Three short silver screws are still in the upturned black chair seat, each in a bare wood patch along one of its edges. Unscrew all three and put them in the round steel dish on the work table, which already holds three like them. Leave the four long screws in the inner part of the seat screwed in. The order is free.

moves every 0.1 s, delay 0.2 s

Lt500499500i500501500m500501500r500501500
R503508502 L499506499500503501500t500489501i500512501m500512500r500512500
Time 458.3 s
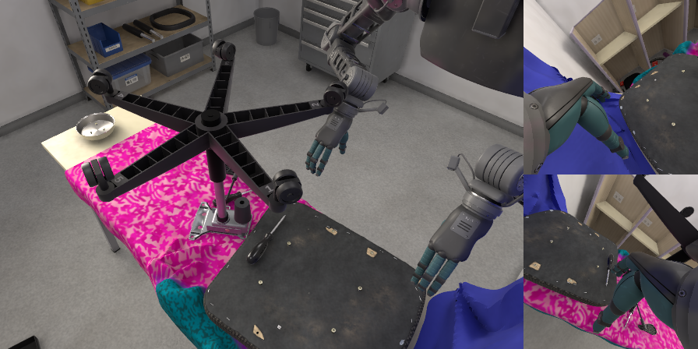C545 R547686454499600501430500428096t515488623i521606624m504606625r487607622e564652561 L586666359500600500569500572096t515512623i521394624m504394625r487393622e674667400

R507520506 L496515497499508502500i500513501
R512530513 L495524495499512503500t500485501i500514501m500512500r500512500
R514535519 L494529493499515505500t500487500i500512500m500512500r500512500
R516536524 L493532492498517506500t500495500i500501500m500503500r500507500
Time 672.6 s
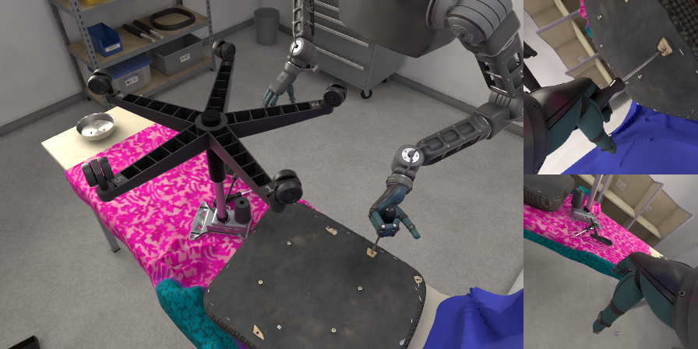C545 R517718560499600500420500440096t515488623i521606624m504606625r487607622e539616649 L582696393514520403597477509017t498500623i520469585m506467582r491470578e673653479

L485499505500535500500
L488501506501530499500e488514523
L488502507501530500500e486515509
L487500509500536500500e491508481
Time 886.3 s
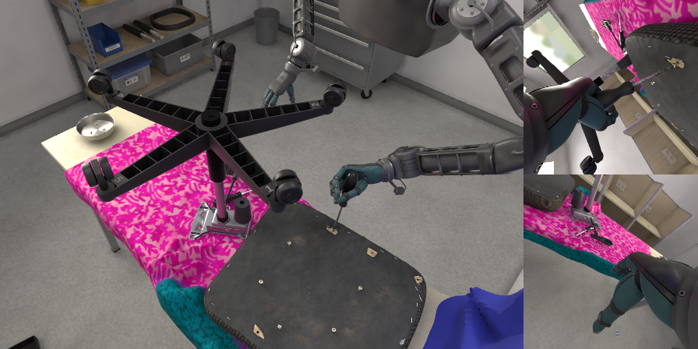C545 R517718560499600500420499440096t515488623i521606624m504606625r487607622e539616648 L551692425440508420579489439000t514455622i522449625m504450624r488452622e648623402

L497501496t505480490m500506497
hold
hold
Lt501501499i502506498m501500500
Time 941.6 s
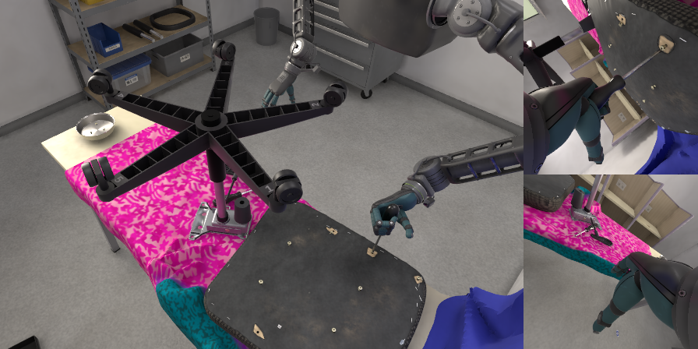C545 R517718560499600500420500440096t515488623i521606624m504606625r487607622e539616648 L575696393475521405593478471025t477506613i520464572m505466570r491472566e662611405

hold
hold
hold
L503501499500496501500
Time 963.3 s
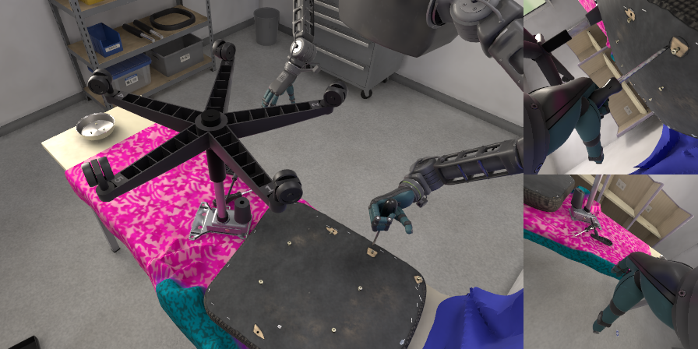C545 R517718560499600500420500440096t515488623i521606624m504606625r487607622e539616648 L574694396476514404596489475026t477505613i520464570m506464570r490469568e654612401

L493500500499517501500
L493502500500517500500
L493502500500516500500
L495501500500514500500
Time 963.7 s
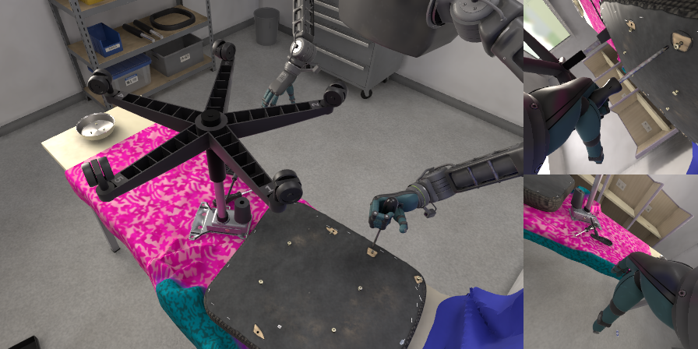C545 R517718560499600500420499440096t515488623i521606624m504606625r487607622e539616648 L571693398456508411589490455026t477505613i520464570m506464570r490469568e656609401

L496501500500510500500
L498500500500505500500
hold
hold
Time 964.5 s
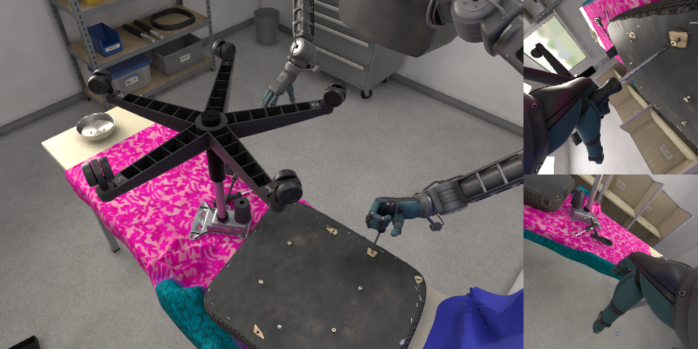C545 R517718560499600500420500440096t515488623i521606624m504606625r487607622e539616648 L567694398435508424575489435026t477505613i520464570m506464570r490469568e658607401

L500501500500500499500
hold
hold
hold
hold
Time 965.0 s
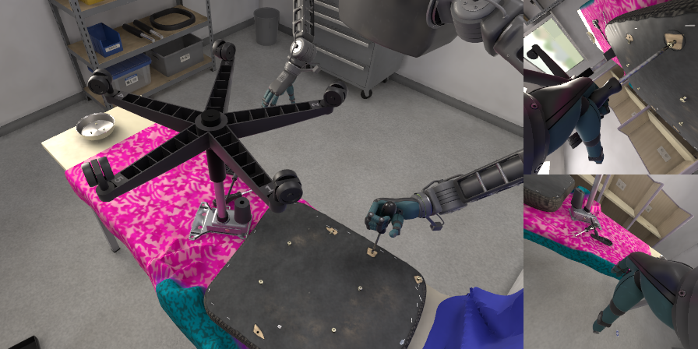C545 R517718560499600500420500440096t515488623i521606624m504606625r487607622e539616648 L567695398436510424575487435026t477505613i520464570m506464570r490469568e658606401

hold
L501501500
L501502500
L500502500
L500502500
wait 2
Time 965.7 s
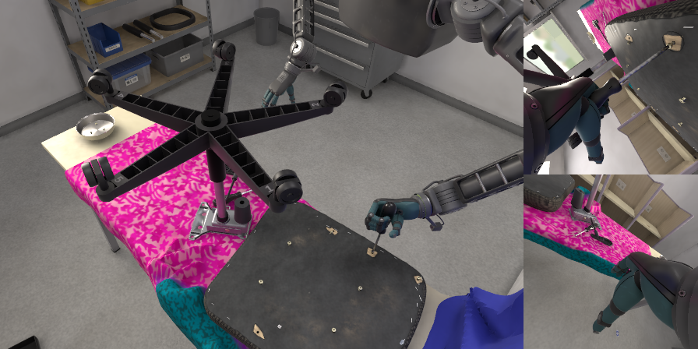C545 R517718560499600500420500440096t515488623i521606624m504606625r487607622e539616648 L567696398436510424575487435026t477505613i520464570m506464570r490469568e658607401

L500500500
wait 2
L501501500500499500500
L503501498500493500500
L505501496500486500500
L506500497499483500500
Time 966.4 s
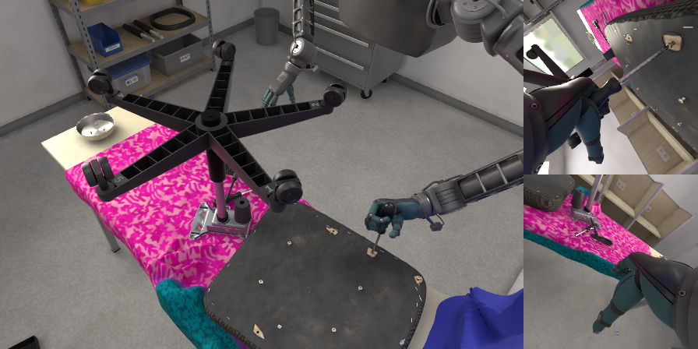C545 R517718560499600500420499440096t515488623i521606624m504606625r487607622e539616648 L567696398436511424575487435026t477505613i520464570m506464570r490469568e658607401

L506500497499482500500
L507501498499482500500
L507501497500482500500
L507501497500482500500
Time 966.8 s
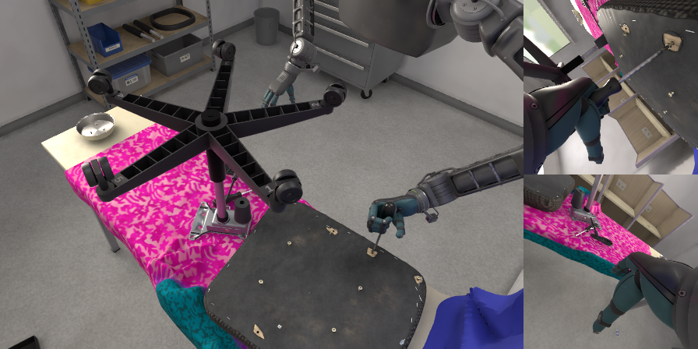C545 R517718560499600500420500440096t515488623i521606624m504606625r487607622e539616648 L570696396452511413586486451026t477505613i520464570m506464570r490469568e656609401

L508500498499482501500
L508500499499483501500
L507500500499483500500
L508500500499482500500
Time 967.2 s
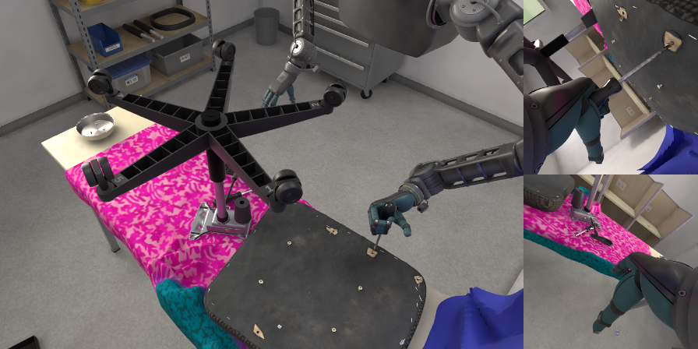C545 R517718560499600500420499440096t515488623i521606624m504606625r487607622e539616648 L575696394480511403597486478026t477505613i520464570m506464570r490469568e653614401

L506500501499483500500
L504500501499489500500
hold
hold
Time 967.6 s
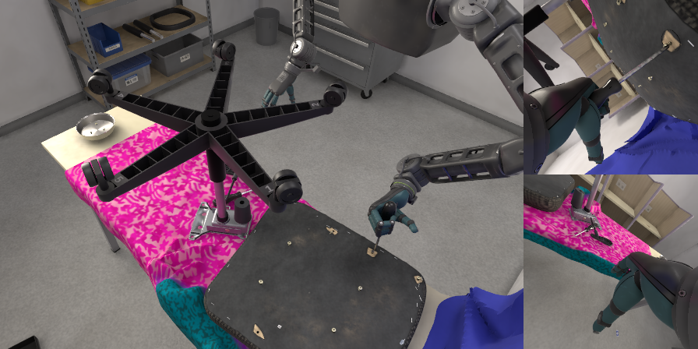C545 R517718560499600500420500440096t515488623i521606624m504606625r487607622e539616648 L579696394505511401599486503026t477505613i520464570m506464570r490469568e648620401

hold
L499498500
L499497500
L499496499
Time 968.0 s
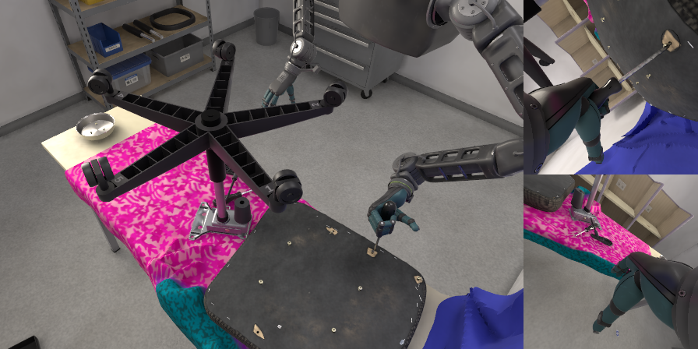C545 R517718560499600500420500440096t515488623i521606624m504606625r487607622e539616648 L580696394508510401599486507026t477505613i520464570m506464570r490469568e647621402

L499497499
L498498499
L497499499
hold
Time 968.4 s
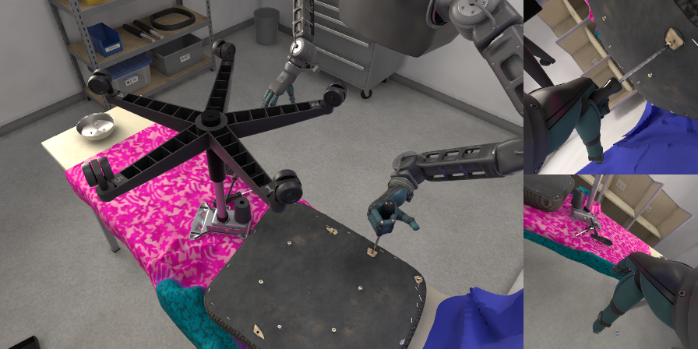C545 R517718560499600500420500440096t515488623i521606624m504606625r487607622e539616648 L579695394508510401599486507026t477505613i520464570m506464570r490469568e648621401

L499500499
hold
hold
hold
L500501500
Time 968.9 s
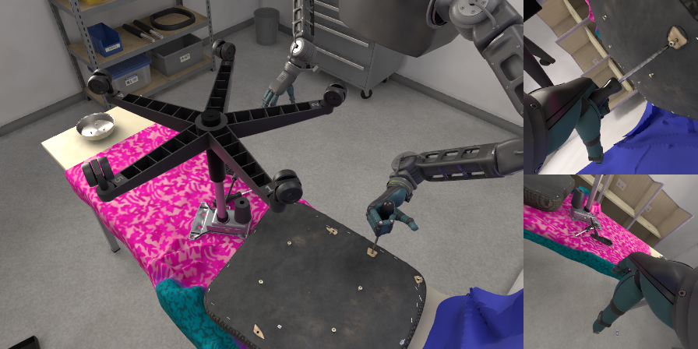C545 R517718560499600500420500440096t515488623i521606624m504606625r487607622e539616648 L578695394508510401599486507026t477505613i520464570m506464570r490469568e648621401

L501502501
L501503501
L500503500
L500503500
L500503500
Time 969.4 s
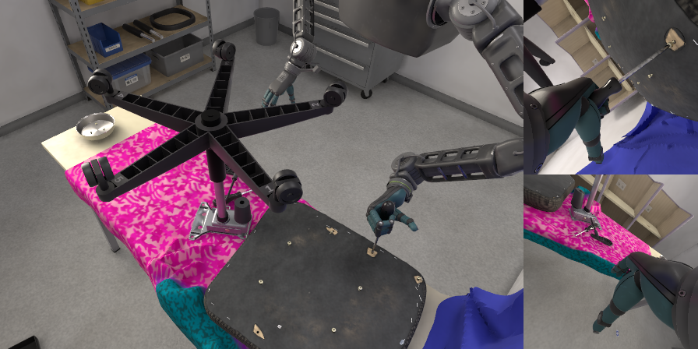C545 R517718560499600500420500440096t515488623i521606624m504606625r487607622e539616648 L579696394508510401599486507026t477505613i520464570m506464570r490469568e647621401

hold
L501502500500500500500
L501501500
hold
hold
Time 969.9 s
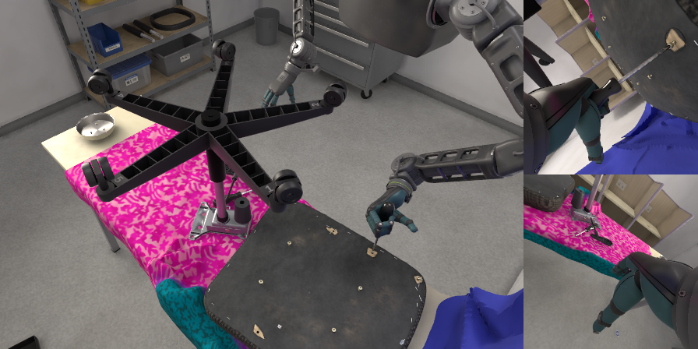C545 R517718560499600500420499440096t515488623i521606624m504606625r487607622e539616648 L578696393508511401599486507026t477505613i520464569m506464570r490469568e647621401

L502501501499496500500
L505501502499489500500
L508501503499483500500
L509502502500481500500
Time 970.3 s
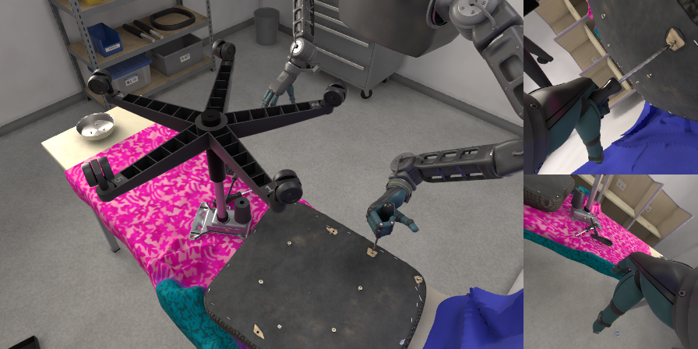C545 R517718560499600500420499440096t515488623i521606624m504606625r487607622e539616648 L579696393513511401598486511026t477505613i520464569m506464570r490469568e647622402

L509502502500481500500
L507501504499481499500
L506501505499485499500
L503502502500492499500
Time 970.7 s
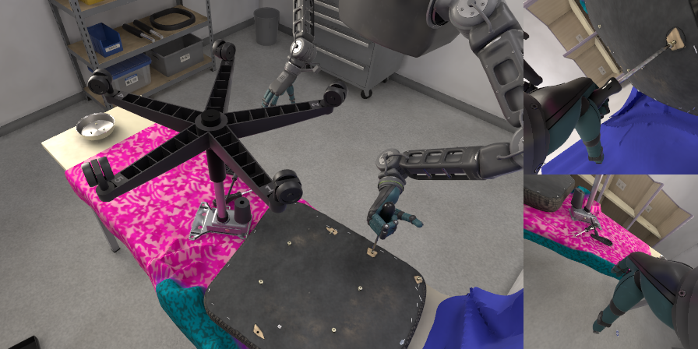C545 R517718560499600500420499440096t515488623i521606624m504606625r487607622e539616648 L584696394538511408592487537026t477505613i520464569m506464570r490469568e643628403

hold
L502501501499499500500
hold
hold
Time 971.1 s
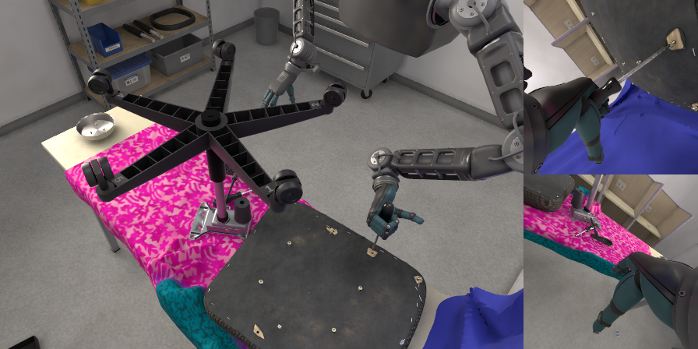C545 R517718560499600500420499440096t515488623i521606624m504606625r487607622e539616648 L585696395548511413588486546026t477505613i520464569m506464570r490469568e640631404

L501502501500496499500
L503502504500489499500
L505502506500484500500
L506502507500482500500
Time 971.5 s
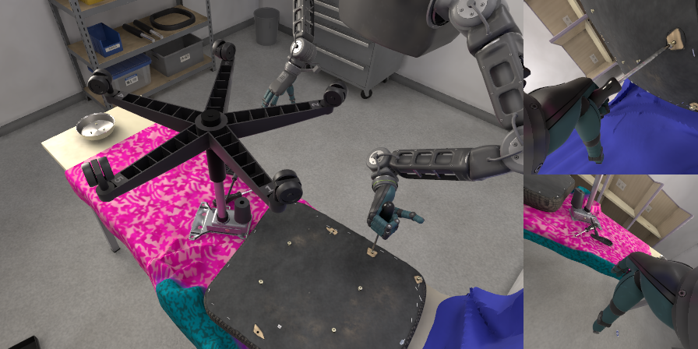C545 R517718560499600500420499440096t515488623i521606624m504606625r487607622e539616648 L586696395552511415585486550026t477505613i520464569m506464570r490469568e640631404

L508502508500481499500
L507502508499481499500
L506502508499481499500
L505502507500481499500
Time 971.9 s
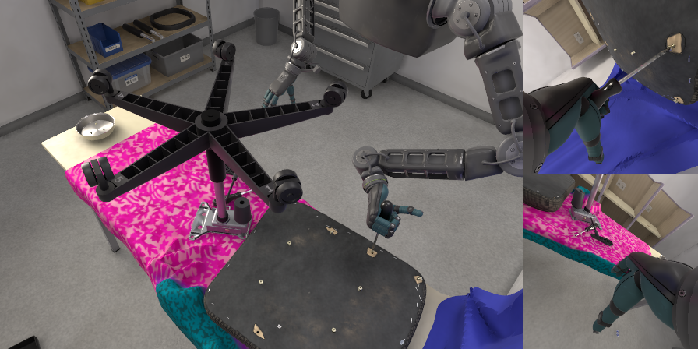C545 R517718560499600500420500440096t515488623i521606624m504606625r487607622e539616648 L589696398572511432569486571026t477505613i520464570m505464570r490469568e646645418

L505501507499485499500
L503500503499493500500
hold
hold
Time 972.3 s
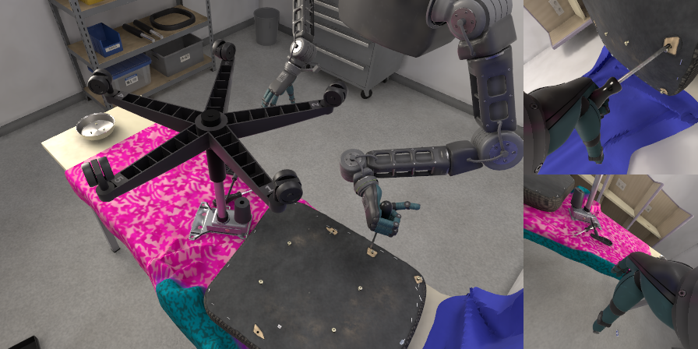C545 R517718561499600500420499440096t515488623i521606624m504606625r487607622e539616648 L592697402587510451550486586026t477505613i520464569m506464570r490469568e647660439

L500500500
L500499501e502503509
L500497500e503504512
L500496500e502503509
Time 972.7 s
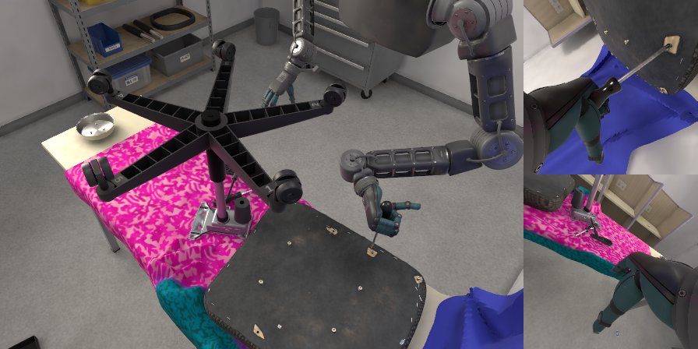C545 R517718560499600500420500440096t515488623i521606624m504606625r487607622e539616648 L592697401587510451550486586026t477505613i520464569m506464570r490469568e647660440

L500495499e502502506
L501497497e503502506
L502499496e503501506
L502500497e503501505
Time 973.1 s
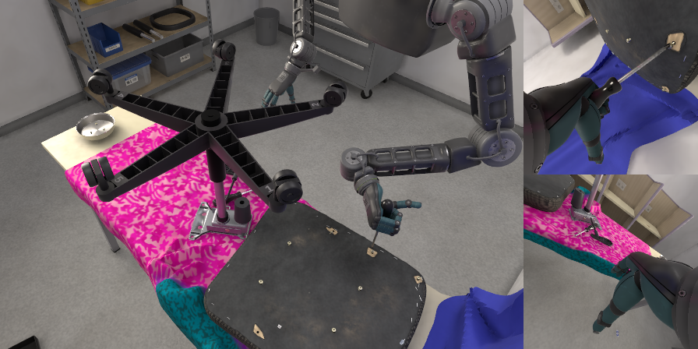C545 R517718560499600500420499440096t515488623i521606624m504606625r487607622e539616648 L593695401587510451550486586026t477505613i520464569m506464570r490469568e648662444

Le502500503
hold
hold
hold
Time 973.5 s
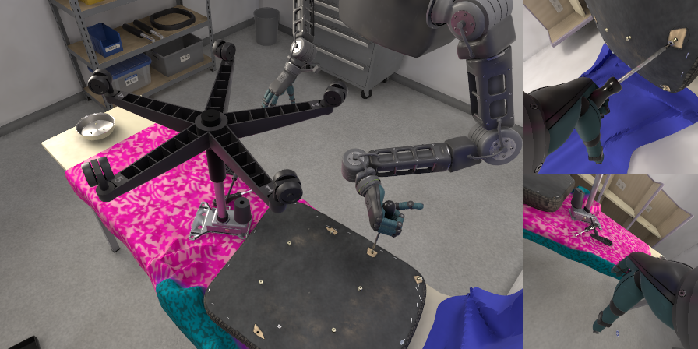C545 R517718560499600500420500440096t515488623i521606624m504606625r487607622e539616648 L593695400587510451550486586026t477505613i520464569m506464570r490469568e649662446

L500500499
L500501499
L500503499
L500504500
L500503500
L500503500
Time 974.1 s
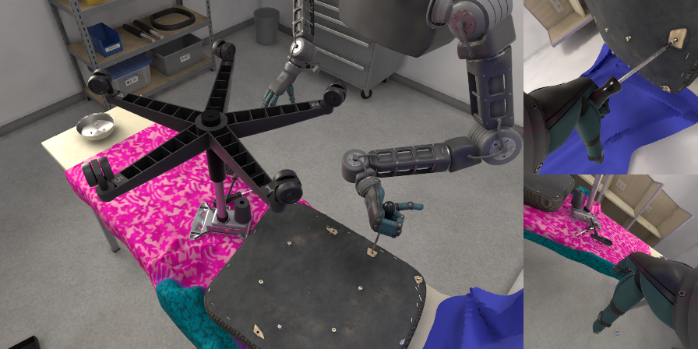C545 R517718560499600500420500440096t515488623i521606624m504606625r487607622e539616648 L593695400587510451550486586026t477505613i520464569m506464570r490469568e649662446

hold
hold
hold
hold
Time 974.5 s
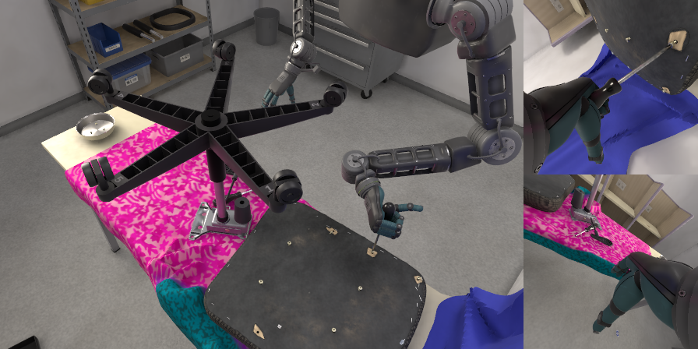C545 R517718560499600500420499440096t515488623i521606624m504606625r487607622e539616648 L593696400587511451550486586026t477505613i520464569m505464570r490469568e649662447

L500501501
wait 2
L501501501500498499500
L502501502500495499500
L502501504500492499500
L502501506499491499500
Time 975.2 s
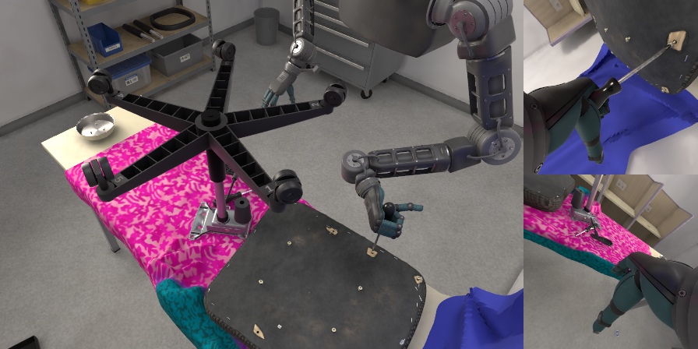C545 R517718560499600500420499440096t515488623i521606624m504606625r487607622e539616648 L594696400588511453548486587026t477505613i520464569m506464570r490469568e649662447

L502501506499491499500
L503502504500491500500
L502502503500493500500
hold
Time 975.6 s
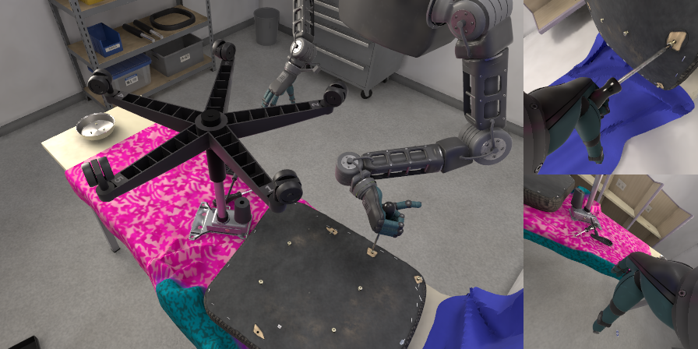C545 R517718560499600500420499440096t515488623i521606624m504606625r487607622e539616648 L594696402593510464537486592026t477505613i520464569m506464570r490469568e645665449

hold
L501501501
hold
L500501502500498499500
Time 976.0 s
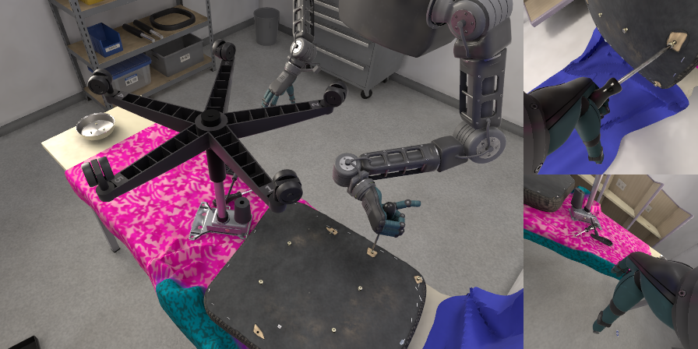C545 R517718560499600500420499440096t515488623i521606624m504606625r487607622e539616648 L595696403594511469533487594026t477505613i520464569m506464570r490469568e643666452

L501501502500495499500
L501501504500492499500
L501501505500491499500
L501501505500491499500
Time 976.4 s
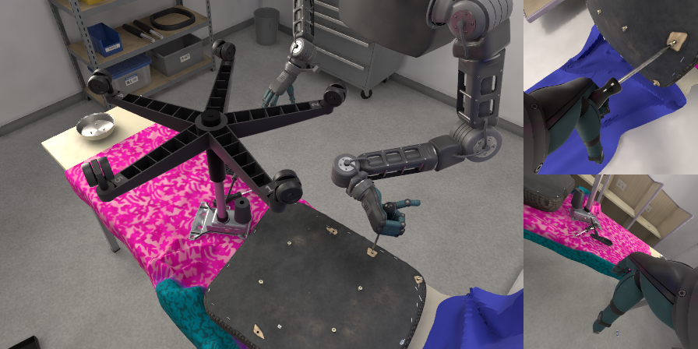C545 R517718560499600500420499440096t515488623i521606624m504606625r487607622e539616648 L595696403596511473528486595026t477505613i520464569m506464570r490469568e642667454

L501501505500491499500
L500501504500493499500
L500501502
hold
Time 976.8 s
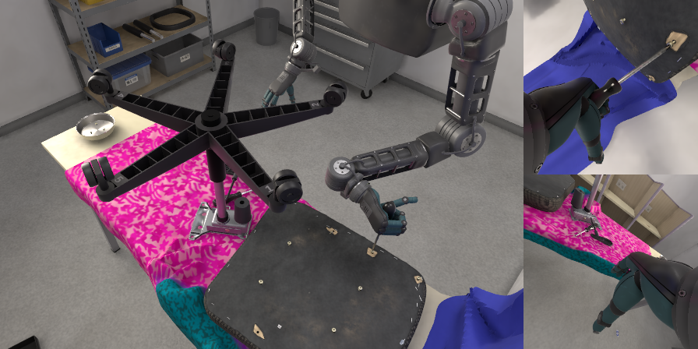C545 R517718560499600500420499440096t515488623i521606624m504606625r487607622e539616648 L596696406598511486516486598026t477505613i520464569m506464570r490469568e635670462

hold
hold
L500501501500498499500
L500501503500494499500
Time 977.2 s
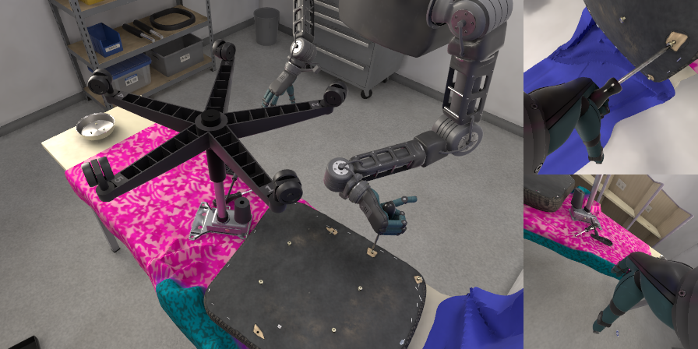C545 R517718560499600500420499440096t515488623i521606624m504606625r487607622e539616648 L596696406599511487514486598026t477505613i520464569m505464570r490469568e634670464

L500501504500492499500
L500501505500492500500
L501501505500491500500
L500501505500491499500
